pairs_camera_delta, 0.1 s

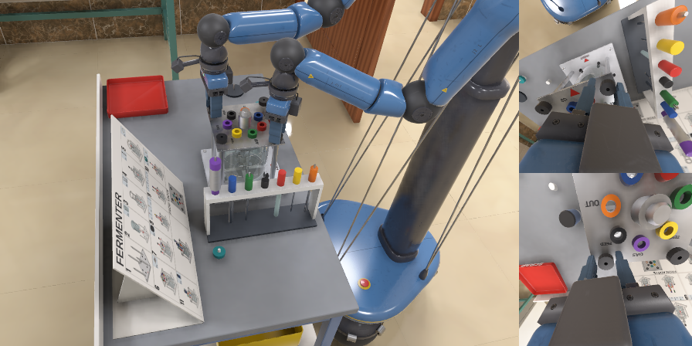R -120 -173 1216, -7 69 72, 31 70 -64, 36. L 45 -101 1159, -7 69 72, -32 67 -67, 37. Base. Camera 959, 7 -69 -72

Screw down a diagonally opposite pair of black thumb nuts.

R: position x=-1 y=+0 z=+1 grip=-36 | L: position x=+0 y=-1 z=+1 rotation rx=+0.1 ry=+0.0 rz=+0.0 grip=-37 | base forward=+0 left=+0 turn_left=+0.0
